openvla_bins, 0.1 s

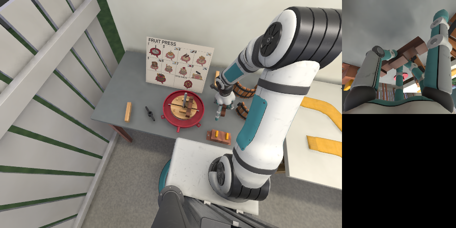R 335 -52 877, 32 43 85, 91 13 -40, 22, tips 0 -20 146, 100 -32 140, 9 15 145, -9 15 145, -99 -32 140. Base. Camera 843, 0 -42 -91

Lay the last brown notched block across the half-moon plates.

128 128 128 128 128 128 11 128 128 128 128 128 128 128 128 128 128 128 128 128 128 128 128 128 128
